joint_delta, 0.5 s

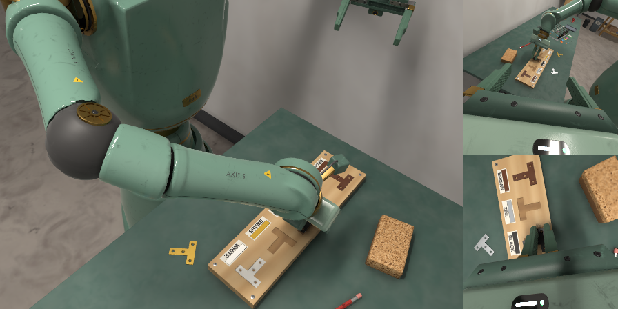R joints 98 26 -114 79 -72 50 -68, 552 -57 47, 0 52 -86, 100 2 1, 13. L joints 25 63 0 119 -84 78 -64, 444 235 271, 26 -88 -40, -95 -30 3, 110. Torso joints 286. Camera 719 -481 676, -45 50 -74, 74 67 0

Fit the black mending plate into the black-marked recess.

R489492498494495484518495
